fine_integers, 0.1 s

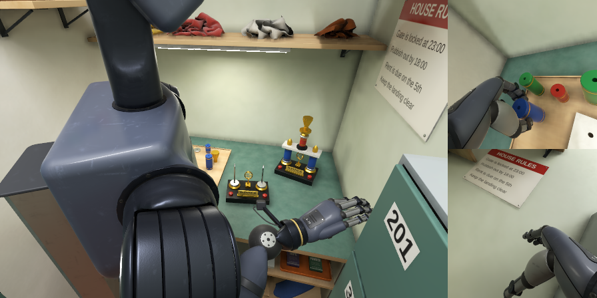R 469 -83 1138, 84 -2 -54, 54 -2 84, 96, tips 15 -12 123, 21 106 124, 4 106 125, -13 107 122, -28 104 102. L 58 856 893, 0 0 -100, 19 -98 0, 30, tips 15 -23 124, 24 -68 125, 6 -69 125, -10 -40 60, -21 -40 54. Base. Camera 78 -361 1602, 24 80 -55, 96 -29 -1
46891,-8302,113821,16314,15859,8718,9600,1496,-1210,12304,2111,10571,12422,395,10637,12530,-1255,10674,12161,-2815,10440,10221,5757,85608,89273,31256,2992,-14,2999,1493,-2348,12410,2388,-6820,12506,643,-6875,12510,-952,-3980,5999,-2115,-3990,5445,0,0,0

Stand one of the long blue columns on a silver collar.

46873,-8326,113826,16316,15858,8723,9600,1492,-1200,12307,2113,10562,12425,393,10631,12533,-1256,10666,12164,-2815,10434,10224,5761,85628,91248,31256,2974,-14,1486,1589,-3715,12109,2281,-6149,12332,626,-6192,12310,-952,-4080,5699,-2115,-4090,5245,0,6,-1
